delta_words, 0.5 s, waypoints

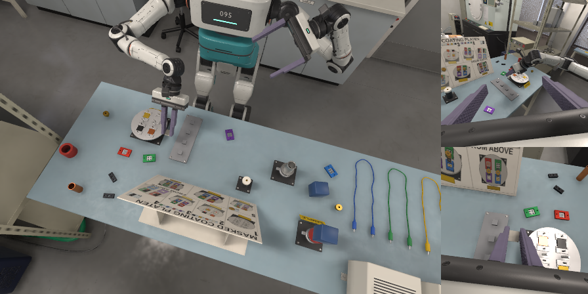R -181 820 424, -17 81 -56, -96 0 29, 24. L 176 570 589, -87 35 -34, -46 -33 83, 128. Base. Camera 910, 4 92 40, 100 -4 0

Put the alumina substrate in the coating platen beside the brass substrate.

R left 57 up 10 away 79 tipaway 1 close 22 L right 0 tipaway 0 B500500500
